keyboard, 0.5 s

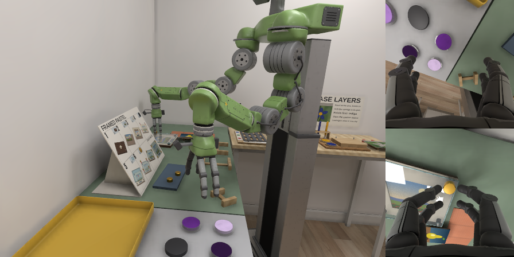R -220 426 1537, 8 100 1, -14 0 99, 29, tips 19 -22 147, 18 23 146, -18 22 147, -18 -22 147. L 38 339 657, 0 100 0, -32 0 95, 126, tips 18 74 147, 18 -74 147, -18 -74 147, -18 74 147. Base. Camera 478, 1 26 97, 100 -4 0

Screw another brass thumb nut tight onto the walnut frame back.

R> x10 thumb 0 5 0 index 0 -5 0 middle 0 -5 0 ring 0 5 0
